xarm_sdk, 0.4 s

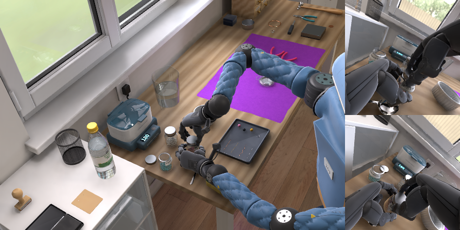R 550 -355 822, 1 0 -100, 72 -70 1, 33, tips 25 21 123, 26 71 125, 6 69 124, -14 43 56. L 555 -349 777, -30 -85 -44, -94 33 0, 43, tips 18 -15 124, 26 -74 124, 6 -74 124, -14 -43 56. Camera 735 634 1847, -9 -74 -66, -97 21 -10
right.set_servo_cartesian([550.4, -355.1, 822.2, 179.4, -0.5, 45.7])
right.set_gripper_position(289)
right.move_thumb(25.2, 20.9, 123.1)
right.move_index(25.7, 71.1, 124.5)
right.move_middle(5.6, 68.9, 123.8)
right.move_ring(-13.6, 43.1, 56.0)
left.set_servo_cartesian([555.1, -349.3, 777.4, 179.8, -64.1, -109.1])
left.set_gripper_position(380)
left.move_thumb(17.6, -14.6, 123.9)
left.move_index(26.0, -73.9, 124.2)
left.move_middle(5.6, -74.2, 124.0)
left.move_ring(-13.6, -42.9, 56.0)

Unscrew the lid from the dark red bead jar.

right.set_servo_cartesian([548.8, -354.7, 817.3, 179.9, -0.1, 50.5])
right.set_gripper_position(149)
right.move_thumb(20.2, 71.9, 97.1)
right.move_index(23.7, 41.6, 113.4)
right.move_middle(5.6, 45.6, 113.4)
right.move_ring(-13.4, 42.7, 56.4)
left.set_servo_cartesian([552.3, -348.0, 778.0, 179.6, -64.0, -109.9])
left.set_gripper_position(250)
left.move_thumb(23.2, -72.0, 95.9)
left.move_index(24.1, -45.6, 115.0)
left.move_middle(5.6, -47.9, 113.9)
left.move_ring(-13.5, -42.9, 55.9)
